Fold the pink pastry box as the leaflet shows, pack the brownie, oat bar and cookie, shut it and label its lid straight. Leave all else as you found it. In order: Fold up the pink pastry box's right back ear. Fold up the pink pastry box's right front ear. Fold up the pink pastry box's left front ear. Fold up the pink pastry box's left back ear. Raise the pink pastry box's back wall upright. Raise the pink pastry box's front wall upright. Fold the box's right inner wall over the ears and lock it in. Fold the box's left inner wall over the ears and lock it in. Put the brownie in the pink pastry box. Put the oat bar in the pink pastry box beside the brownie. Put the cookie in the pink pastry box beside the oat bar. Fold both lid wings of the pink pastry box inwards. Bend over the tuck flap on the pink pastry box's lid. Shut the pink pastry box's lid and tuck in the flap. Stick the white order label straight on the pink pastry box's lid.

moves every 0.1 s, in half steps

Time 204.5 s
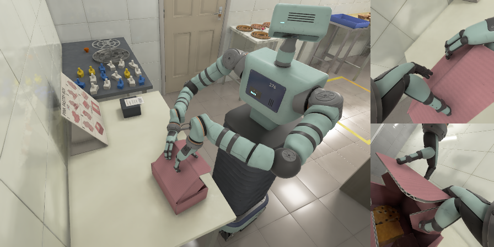C541 R491679402501579439467443425048t512509604i518571605m503567606e515661518 L508669386525596515581471550080t513507604i518414605m503415605e580619351

R493496515i500498500 L506500500497500508500t500494500i500506500m500506500
R484492527t499500500i500501500 L506504502491500515500t500488500i500511500m500511500
R480488535t499499500m500501500 L504504502489500517500t500491500i500511500m500512500
R480484535502500502500t500498500i500501500m500502500 L504504502489500517500t500503500i500499500
R482480531512502499500t500497500i500503500m500503500 L506506504489500517500t500495501i500502501m500501500
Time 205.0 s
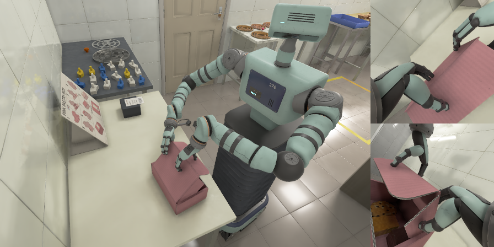C541 R487678409500580440468443424050t512508604i518573605m503568606e512655524 L508670386513599508584485552065t513501605i518424605m503424605e583621349

R484476525524502496500t500495500i500505500m500507500 L506508504489500519500t500493501m500498500
R486476523530502496500t500493500i500506500m500509500 L508510501488500523500t500491500i500505500m500499500
R486476523532502498500i500503500 L508514499484500525500
R484474523530502498500t501497500 L506518502482500527500
R486476523528502496500 L506518502482500527500t500496500i500504500m500503500
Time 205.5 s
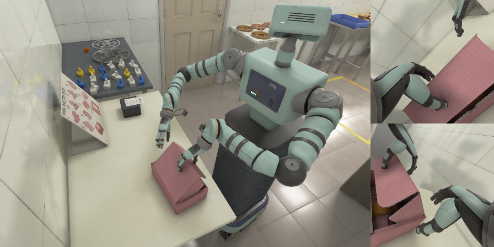C541 R482672417502593462464466413065t512501604i518578605m503578606e504643526 L509674386491599494585511552058t513495605i518427606m503424605e586627348

R493484515518500497500 L508518501484500527500t500495500m500504500
L508518501484500527500t500495500i500503500
L506510502489500517500t500494500i500503500m500503500
L502502500496500506500t500494500i500503500m500503500
Li500504499m500503499
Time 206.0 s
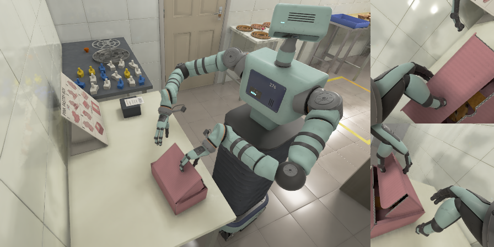C541 R481671419503595470464473411065t513501604i518578605m503578606e501639526 L510677387474595484581531550050t512492605i518430606m503429606e589633348

Lt501494499i500504499m500503499
Lt501494500i500505500m500503500
L504502500498500504500t501493500i500505500m500503500
R502496500 L510516503491500515500m500503500
L517530509484500523500
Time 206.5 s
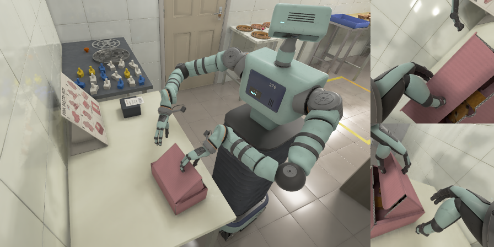C541 R481671419503595470464473411065t513501604i518578605m503578606e501639526 L510678387469593481579536549045t513490605i518432605m503432605e590635349

L519538511484500527500e513542515
L517536509486500523500e511534515
L512520505493500513500
L506506504498500504500t500496500
Lt500497500i500503500m500502500
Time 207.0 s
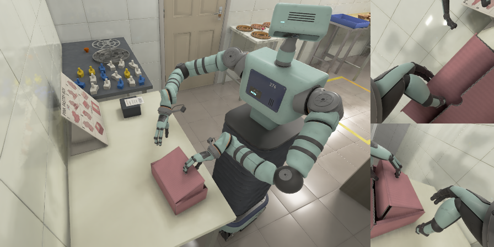C541 R481671419503595470464473411065t513501604i518578605m503578606e501639525 L512685388455585472572553544046t513490605i518432605m503431605e592643352

Lt500498500
Lt500499500i500502500
L502498500502500498500i500502500m500501500
L504496502509500485500t500499500i500501500
L506494506516500473500t500499500i500499500m500499500
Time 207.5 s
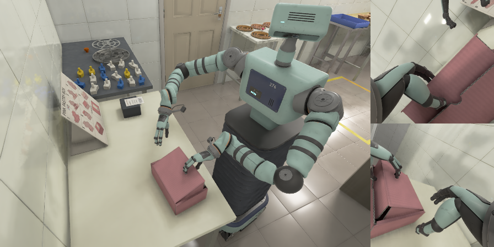C541 R481671419503595470464473411065t513501604i518578605m503578606e501639525 L513685389459588475575548546050t512492605i518430606m503430606e592642351

L506494506520500469500t500499500m500499500e489474491
L506492506522500466500t500502500i500499500m500499500
L508496505520500469500t500503500i500498500m500498500
L508498505518500471500t500507500i500494500m500495500
L508500503518500471500t500511500i500488500m500490500
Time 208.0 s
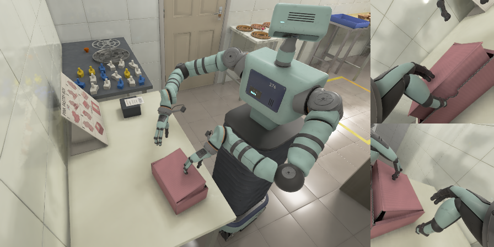C541 R481671419503595470464473411065t513501604i518578605m503578606e501639526 L515685391487599492584515552057t512495605i518426606m503424606e590637350

L508502503516500473500t500510499i500489499m500489499e488480497
L506510502509500485500i500495499m501491499e492490501
L504518500504500496500m501494499
L504520502
L506518502m500499500
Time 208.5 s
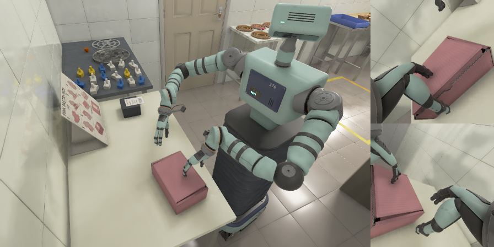C541 R481671419503595470464473411065t513501604i518578605m503578606e501639526 L517689392500600500585501552077t512504604i518417605m504413604e589635350

L504510500m500501501
Lm500502501
L502500500m500503501
Lm499504501
L502490500
